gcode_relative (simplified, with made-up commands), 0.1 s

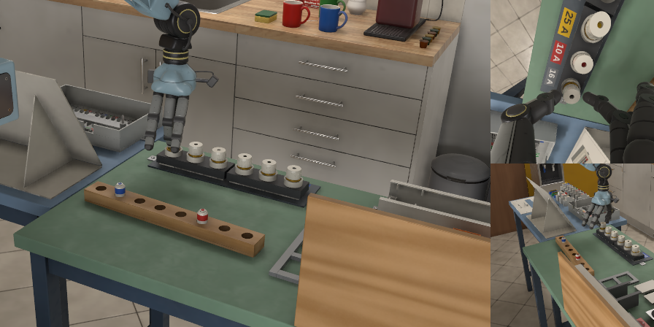R 848 125 85, -7 -3 -100, -92 -39 7, 39, tips 0 -32 176, 30 117 164, 0 30 178, -30 115 165. Camera -410 -792 742, 79 45 -43, 51 -86 5

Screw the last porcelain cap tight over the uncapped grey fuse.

G91 G1 X0.3 Y-0.1 Z0.8 A0.0 B0.1 C9.5 S40.2
M100 (index) 0.0 1.9 -1.8
M100 (ring) 0.0 1.0 -0.7
